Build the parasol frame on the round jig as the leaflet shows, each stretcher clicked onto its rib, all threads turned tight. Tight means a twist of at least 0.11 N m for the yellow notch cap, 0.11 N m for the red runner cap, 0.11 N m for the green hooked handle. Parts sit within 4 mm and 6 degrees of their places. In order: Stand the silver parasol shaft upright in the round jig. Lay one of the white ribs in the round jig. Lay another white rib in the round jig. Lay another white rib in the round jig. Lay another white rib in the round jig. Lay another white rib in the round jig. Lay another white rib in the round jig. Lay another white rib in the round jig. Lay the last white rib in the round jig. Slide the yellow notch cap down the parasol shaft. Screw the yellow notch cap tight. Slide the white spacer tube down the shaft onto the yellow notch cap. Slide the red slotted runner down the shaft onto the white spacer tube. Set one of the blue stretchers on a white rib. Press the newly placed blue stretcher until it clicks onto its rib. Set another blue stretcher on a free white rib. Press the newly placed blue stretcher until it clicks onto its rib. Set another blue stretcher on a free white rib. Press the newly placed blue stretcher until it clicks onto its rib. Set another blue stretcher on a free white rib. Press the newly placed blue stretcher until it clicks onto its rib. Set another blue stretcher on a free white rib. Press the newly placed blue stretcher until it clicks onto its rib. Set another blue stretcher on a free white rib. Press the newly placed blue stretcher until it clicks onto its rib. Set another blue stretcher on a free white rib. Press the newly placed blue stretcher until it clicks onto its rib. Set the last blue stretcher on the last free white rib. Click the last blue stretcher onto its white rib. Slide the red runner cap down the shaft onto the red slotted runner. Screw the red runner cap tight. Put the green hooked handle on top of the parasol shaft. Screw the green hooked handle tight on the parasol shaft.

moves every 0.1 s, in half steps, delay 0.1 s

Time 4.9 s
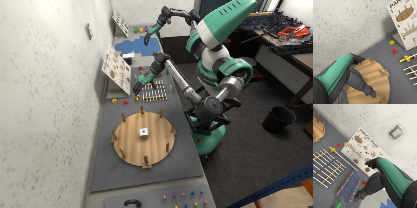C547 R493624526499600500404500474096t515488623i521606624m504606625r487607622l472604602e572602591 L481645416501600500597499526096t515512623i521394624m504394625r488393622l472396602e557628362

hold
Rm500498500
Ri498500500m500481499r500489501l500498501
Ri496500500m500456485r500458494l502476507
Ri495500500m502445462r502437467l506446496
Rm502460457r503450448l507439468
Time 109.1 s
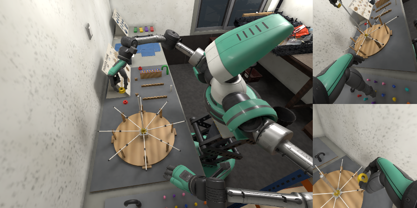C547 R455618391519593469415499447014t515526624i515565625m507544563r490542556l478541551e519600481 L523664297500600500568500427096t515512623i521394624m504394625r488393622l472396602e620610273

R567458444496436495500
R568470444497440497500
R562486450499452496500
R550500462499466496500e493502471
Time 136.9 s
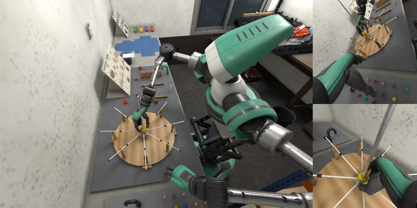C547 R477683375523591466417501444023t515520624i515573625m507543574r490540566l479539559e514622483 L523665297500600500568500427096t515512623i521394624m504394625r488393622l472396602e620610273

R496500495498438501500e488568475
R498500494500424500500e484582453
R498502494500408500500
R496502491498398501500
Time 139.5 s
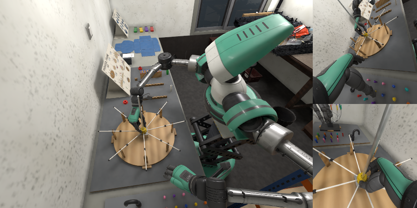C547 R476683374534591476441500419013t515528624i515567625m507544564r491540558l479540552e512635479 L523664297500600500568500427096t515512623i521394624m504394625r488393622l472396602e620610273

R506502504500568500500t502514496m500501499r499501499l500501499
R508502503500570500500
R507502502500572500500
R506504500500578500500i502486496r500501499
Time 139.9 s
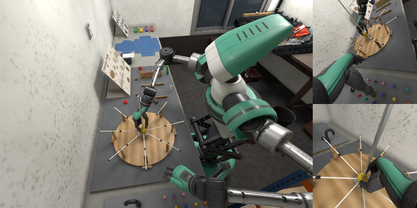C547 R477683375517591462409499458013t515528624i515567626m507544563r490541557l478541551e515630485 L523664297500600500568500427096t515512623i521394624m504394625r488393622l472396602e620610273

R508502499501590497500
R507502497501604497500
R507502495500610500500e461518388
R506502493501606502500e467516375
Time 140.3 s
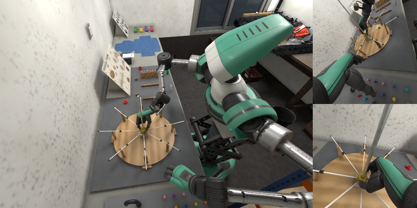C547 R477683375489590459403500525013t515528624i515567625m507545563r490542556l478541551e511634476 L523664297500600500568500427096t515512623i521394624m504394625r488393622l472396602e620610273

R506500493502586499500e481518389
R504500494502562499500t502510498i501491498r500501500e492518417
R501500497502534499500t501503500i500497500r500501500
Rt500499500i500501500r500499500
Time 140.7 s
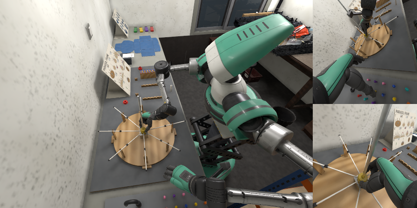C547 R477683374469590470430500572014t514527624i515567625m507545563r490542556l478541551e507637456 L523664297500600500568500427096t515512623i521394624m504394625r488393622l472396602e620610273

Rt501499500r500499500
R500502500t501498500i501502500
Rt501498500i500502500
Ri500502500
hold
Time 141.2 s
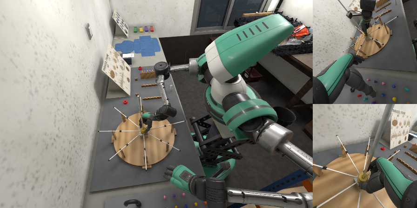C547 R477684374468590471432500573018t514524624i515570626m507545563r490542556l478541551e506638453 L523664297500600500568500427096t515512623i521394624m504394625r488393622l472396602e620610273

Rt500499500m500499502r500500502l500499501
Rm500499506r500500504
Rt501499500r500499503l500498505
Rm499500506r500499506l500499504
Rm499500505
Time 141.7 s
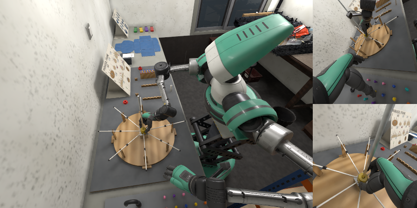C547 R477684374468590471432500573019t515523624i515571625m507543569r490541560l478540554e506638453 L523664297500600500568500427096t515512623i521394624m504394625r488393622l472396602e620610273

R500498500500496500500t500497500i500502500m500500502r500500504l501500502
R499496503500476500500i500502500m500500502
R497496503501452497500t500498500m500500502r500500502l500500502
R494496507499424498500l500500502e513478596
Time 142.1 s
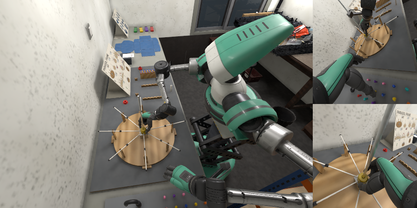C547 R477683374472591468424500565023t515521624i515573626m506543572r490541565l479539557e507638456 L523664297500600500568500427096t515512623i521394624m504394625r488393622l472396602e620610273

R491496505500402500500e526474617
R493498505500392500500e536480615
R494498502499394498500l500500501e536482593
R494498500497406499500e527478560
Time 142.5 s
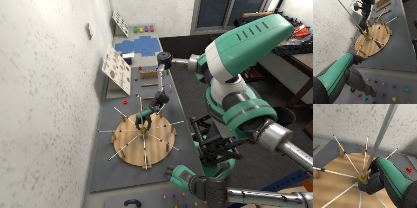C547 R477683375500591459400500500023t515520624i515573626m506543574r490540566l479539559e511633477 L523664297500600500568500427096t515512623i521394624m504394625r488393622l472396602e620610273

R491496499496420500500
R491496499497426499500
R491498499498430501500
R492498497498432501500
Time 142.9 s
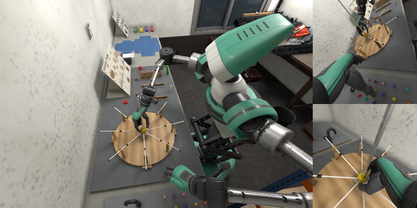C547 R476683375524591466417501444023t515520624i515573626m506543574r490540566l478539560e515629484 L523664297500600500568500427096t515512623i521394624m504394625r488393622l472396602e620610273

R493500494498432501500e486542469
R495498493500420500500e483572444
R497500493499408498500e476568415
R499500492497398499500e471534387
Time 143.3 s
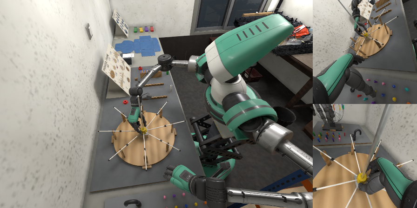C547 R476683374538591484459501409023t515520624i515573626m506543574r490540566l478539560e512638478 L523664297500600500568500427096t515512623i521394624m504394625r488393622l472396602e620610273

R500502489498394501500t500501500i500499500e471504359
R501500491498408501500t500503500i500497500e482488359
R502502495500428500500t500501500i500499500
R502502499501458502500t500505500i500495500
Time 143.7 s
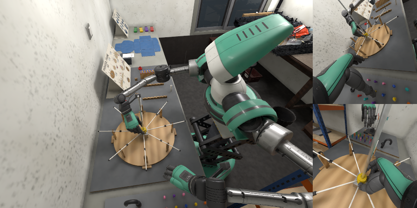C547 R476683373541591510527499404021t515522624i515572626m506543574r490540566l478539560e507641451 L523664297500600500568500427096t515512623i521394624m504394625r488393622l472396602e620610273

R499500503501482502500i500495500
Rt500504500i500494500
Rt500504500i500497500
R500500500t500504500i500499499
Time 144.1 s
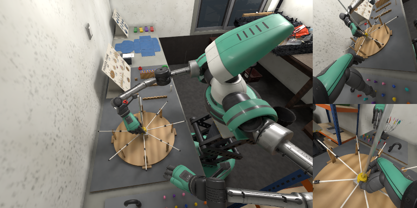C547 R476683374539591516540499408015t515526624i515569626m506543574r490540566l478539560e507640441 L523664297500600500568500427096t515512623i521394624m504394625r488393622l472396602e620610273

Rt500501500i500495499
Rt501506498i501490498m500500499r500500499l501500499
Rt501512496i502485496m500500497r500500497l501500497
Rt501514496i502484496m500500497
R500500500500502500500m500500497r500500497l501500497
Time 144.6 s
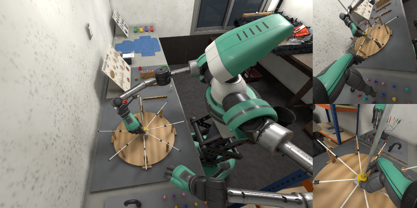C547 R476683373539591516539499408013t515527624i516567625m506543572r490540564l479539558e507639441 L523664297500600500568500427096t515512623i521394624m504394625r488393622l472396602e620610273

R499500503500516500500m500500497r500500497l500500498
R500500504500538500500m500500497l500500498
R498500507501566502500m500500497r500500497l500500498e503514614
R498502511501592502500
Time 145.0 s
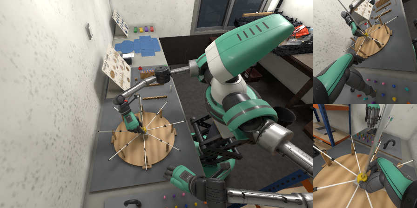C547 R476683373541591509521500402013t515527624i516566626m506543568r491540561l479539555e507641448 L523664297500600500568500427096t515512623i521394624m504394625r488393622l472396602e620610273

R501502513500602500500m500500497r499500497l500501498
R502502512500600500500e530484617
R504502509500594500500
R505502507500584500500m500501498r500501499l500501498
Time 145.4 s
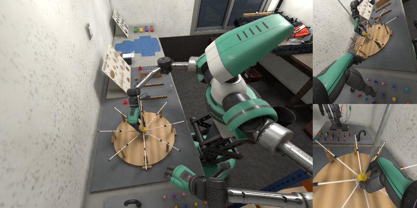C547 R476683374536591481452500412013t515527624i516566626m506543565r490540558l478540553e512641475 L523664297500600500568500427096t515512623i521394624m504394625r488393622l472396602e620610273

R507502506500578500500
R508502505500576500500e511492524
R508502503499576498500m500501499r500501499
R507502502499578498500
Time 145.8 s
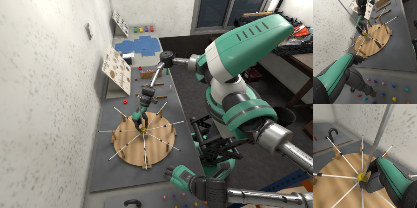C547 R476683375519591463412500453013t514527624i516567626m506544563r490541557l478541551e516636485 L523664297500600500568500427096t515512623i521394624m504394625r488393622l472396602e620610273

R509502501502586499500
R508502499502600499500t503514497r500502499l500501500e472520432
R509502496502608499500e464520400
R509502495503610501500e466522378
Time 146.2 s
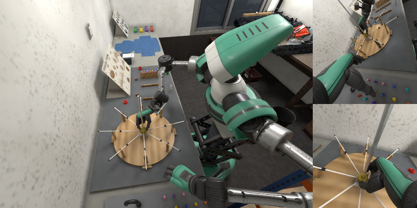C547 R477683375493590458402500517014t515527624i516566626m506545563r490543556l478542551e513640479 L523664297500600500568500427096t515512623i521394624m504394625r488393622l472396602e620610273

R509502495503594501500e478522382
R507500495502572499500t503513496i502488496e489518406
R503500497502544499500t501506499i500494499
Rt500499500i500499500
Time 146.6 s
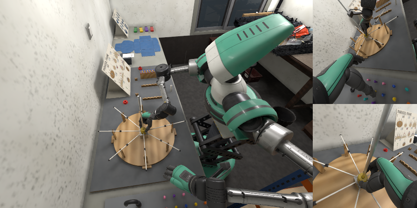C547 R477684374470590470429500571014t514527624i516567626m506545563r490543556l478542551e508644457 L523664297500600500568500427096t515512623i521394624m504394625r488393622l472396602e620610273

Ri500501500
Rt501498500i501501500
Rt500498500i500502500
Rt500497500i500503500
hold
Rm500499504r500498504l501498502
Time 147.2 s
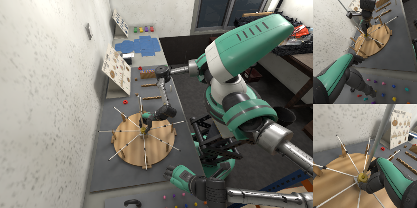C547 R477684374469591471432500573020t514523624i515570626m506545563r490543556l478542551e508645453 L523664297500600500568500427096t515512623i521394624m504394625r488393622l472396602e620610273

Rt501500500m500498507r500499503l500499502
Rm500498507r500498507l500499504
Rm500500506r500499504l500499503
Rm500501505r500500504l501497504
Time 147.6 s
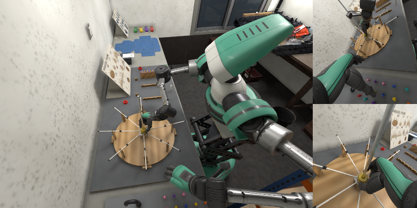C547 R477684374469591471432500573020t515523624i515571626m506543570r490541561l478541554e508645453 L523664297500600500568500427096t515512623i521394624m504394625r488393622l472396602e620610273

Rm500500502r500500502l501498503
Rm500500502r500500502l501499503
Rt500499500r500500502
R501498502499486498500t500498500i499502500r500500502
R499498503499462498500r500499501l500501501
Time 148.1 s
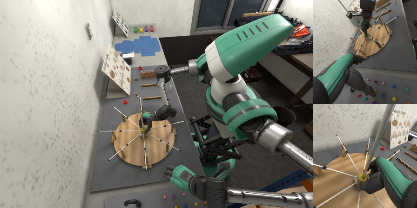C547 R477684374469591471432500573020t515523624i515571626m506543574r490541565l479538558e508645453 L523664297500600500568500427096t515512623i521394624m504394625r488393622l472396602e620610273

R495498504500432500500
R493498505500408500500e520474612
R491496505500394500500e531470619
R491496504499390498500e536474604
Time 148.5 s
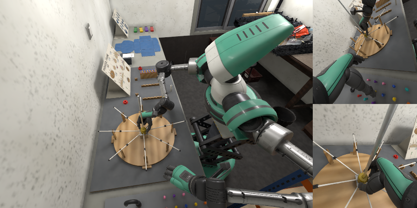C547 R477684374485591461407500536023t515521624i515573626m506543574r490540566l479539559e510642469 L523664297500600500568500427096t515512623i521394624m504394625r488393622l472396602e620610273

R493498503497398499500e528472573
R492496501496412500500e516470543
R493496498498422501500e506478517
R492496497498426501500
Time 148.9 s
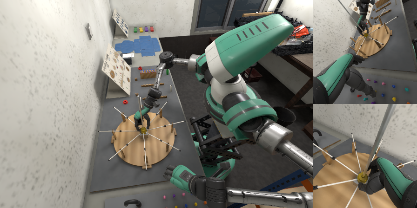C547 R477684375515591462406501465023t515521624i515573626m506543574r490540566l479539559e515636485 L523664297500600500568500427096t515512623i521394624m504394625r488393622l472396602e620610273

R492498497497426499500
R492500497497426499500
R493498494498418501500e480548441
R497500493498408501500e475552413
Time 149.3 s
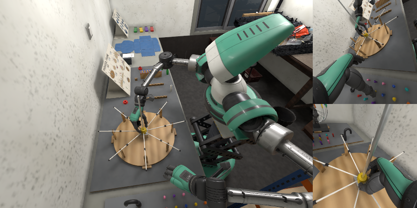C547 R476683375533591475438501421023t515521624i515573626m506543574r490540566l479539559e514637481 L523664297500600500568500427096t515512623i521394624m504394625r488393622l472396602e620610273

R501502491497400499500
R500500489498396501500
R501502491498406501500t500502500i500497500
R500500494500424500500
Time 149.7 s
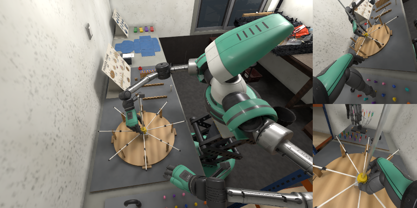C547 R476683374542591502505500400023t515521624i515573626m506543574r490540566l479539559e508643458 L523664297500600500568500427096t515512623i521394624m504394625r488393622l472396602e620610273

R501500497501450502500t500506500i500493499
Rt500510500i500493499
Rt500510500i500494500
Rt500501500i500499500
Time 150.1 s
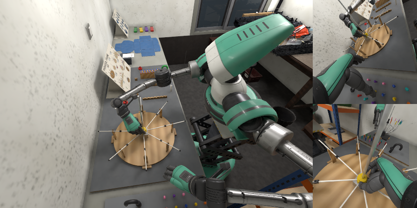C547 R476683373539591517542499409016t515525625i515567625m506543574r490540566l479539559e508640439 L523664297500600500568500427096t515512623i521394624m504394625r488393622l472396602e620610273

Rt501507498i502490498m500500499r500500499l500500499
Rt502515495i503482494m500500497r500500497l500500497
Rt503522493i504477492l501500497
Rt502522492m500500497r500500497
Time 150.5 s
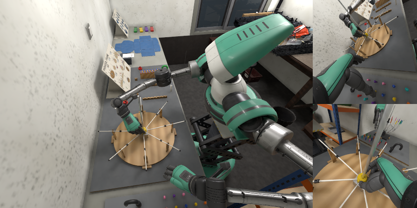C547 R476683373538591517542499409013t515527625i515566625m506543573r490540565l479539558e507640439 L523664297500600500568500427096t515512623i521394624m504394625r488393622l472396602e620610273

R499500503500510500500t502523492i503477492m500500497r500500497l501501498
R498500505500532500500m500500497l500500498
R498500507500560500500m500500497r500500497l500500498e499516610
R498502511500586500500t503523493i504478492m500500497r500500497l500500498
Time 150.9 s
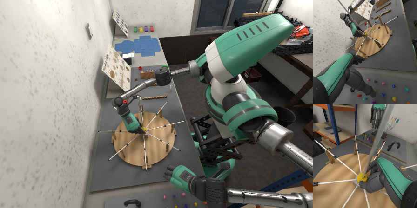C547 R476684373540591513532500405012t515527624i515566625m507544569r491540561l479540555e507642444 L523664297500600500568500427096t515512623i521394624m504394625r488393622l472396602e620610273

R501502513500600500500
R501502513502604499500m500500497r499501498l500501498
R504502509502600499500e532476606
R505502509500592500500
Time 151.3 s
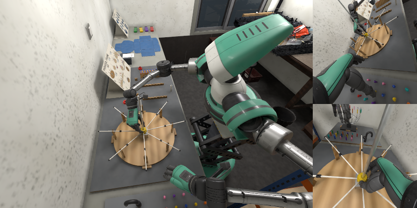C547 R476684374539591486466501406012t515528624i517566625m507544565r490540558l479540553e511644472 L523664297500600500568500427096t515512623i521394624m504394625r488393622l472396602e620610273

R507502506498582501500m500501498r500501499l500501499
R508502505500578500500e514494531
R508502503500578500500e507506512
R507502502500580500500t504522493i502477492m500501500r500501499
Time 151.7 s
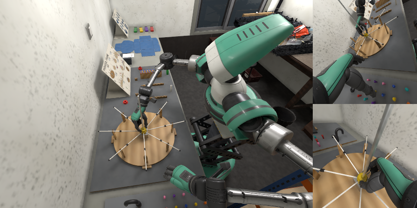C547 R476684375524591466417500444012t514528624i517566625m507544563r490541557l478541551e516639485 L523664297500600500568500427096t515512623i521394624m504394625r488393622l472396602e620610273

R509502501502588499500
R510502498502600499500
R509502496500608500500e468524405
R509502496500610500500e467522380
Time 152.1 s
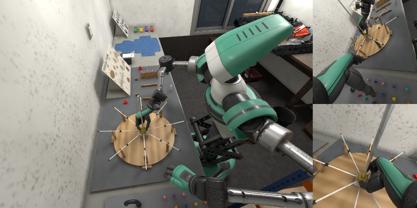C547 R477684375498591458400500505013t514528624i517566625m507545563r490542556l478541551e514643479 L523664297500600500568500427096t515512623i521394624m504394625r488393622l472396602e620610273

R507500497503598501500t508521493r500501500e476520381
R507500495503576501500e489520399
R506502498502548499500t512521494
R501502497502522499500t512520495
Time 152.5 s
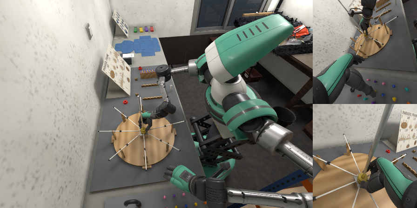C547 R477684374472590468425500567012t510529623i517566625m507545563r490543556l478541551e509647457 L523664297500600500568500427096t515512623i521394624m504394625r488393622l472396602e620610273

Rt506509498i500489497
Rt500499500i500501500
Rt500499500
Rt501498500i500501500
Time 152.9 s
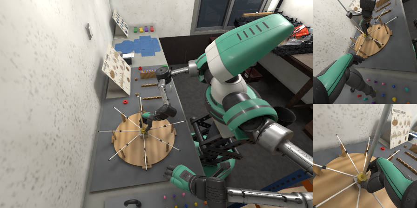C547 R478684375469591471432500573012t508529623i517567626m507545563r490543556l478541551e509648454 L523664297500600500568500427096t515512623i521394624m504394625r488393622l472396602e620610273

Rt501497500i500501500
Ri500502500
Rt502497501
hold
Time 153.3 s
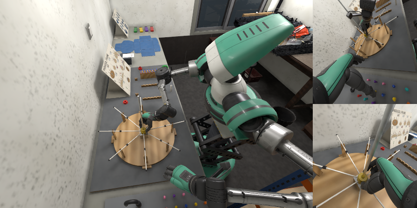C547 R477684374469591471432500573016t508527623i517570626m507545563r490543556l478541551e509648453 L523664297500600500568500427096t515512623i521394624m504394625r488393622l472396602e620610273

Ri500499500
Rt501499500i500499500
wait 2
R501498502
R506490504
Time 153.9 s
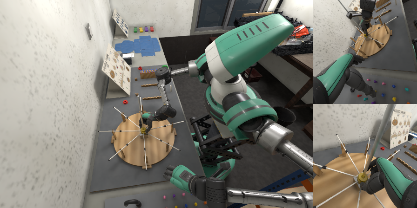C547 R477684374469591472432500573019t510524624i517570626m507545563r490543556l478541551e509648453 L523664297500600500568500427096t515512623i521394624m504394625r488393622l472396602e620610273

R510480509m500500501r500499501l500500501
R517468517t501500500m500499504r500498502
R523458527500498500500t505499501i498499500m500498511r500498510l501498508e492466524
R522448541499492498500t504500501m500500508r500499506l501498505e492440550
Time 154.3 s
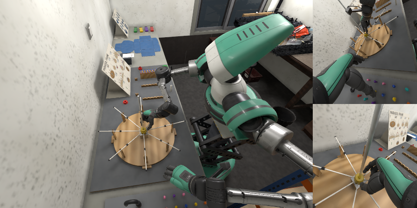C547 R480679377469591471432500573018t511524624i517570626m507544565r490541558l478541552e509647455 L523664297500600500568500427096t515512623i521394624m504394625r488393622l472396602e620610273

R514440559499482496500m500500506e499418582
R507438581497470493500t501501500r500500502l500500502e521422621
R506444599498460488500e548448648
R507452607496456484500m499500501e577472655
